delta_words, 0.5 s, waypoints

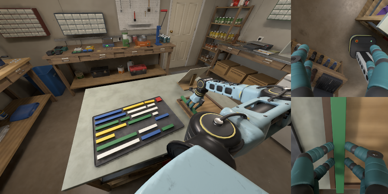R 349 544 490, -2 100 5, 95 0 30, 16, tips 19 -16 130, 19 16 130, -19 16 130, -19 -16 130. L -530 310 -154, 0 100 0, 68 0 73, 112, tips 19 66 131, 19 -66 131, -19 -66 131, -19 66 131. Base. Head -47 42. Camera 613, 0 67 74, 100 0 0

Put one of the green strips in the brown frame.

R down 15 tipaway 0 close 15t500512496i500482492m500482492r500518492 L right 0 tipaway 0 B500500500
